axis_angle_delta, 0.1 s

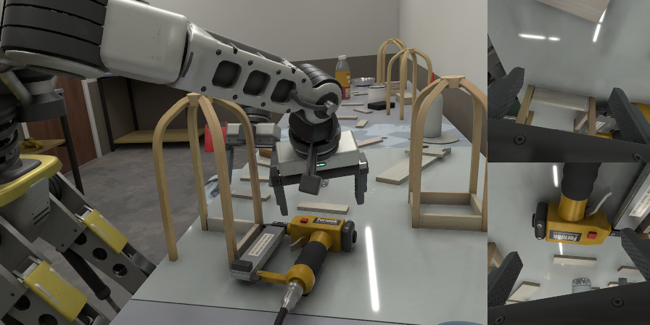R 540 -134 99, 8 45 -89, -100 0 -9, 110. L 414 77 68, -15 -41 -90, 94 -35 0, 94. Base. Camera 474 -738 359, -8 95 -29, 99 5 -9

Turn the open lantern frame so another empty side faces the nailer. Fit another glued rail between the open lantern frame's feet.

right position: -0.2 -0.4 3.2; rotation: -0.49 -0.10 0.86 17.8; gripper: 7.3
left position: 0.5 5.5 -0.7; rotation: 0.94 -0.34 0.00 17.2; gripper: 11.0
base: 0.0 0.0 0.0
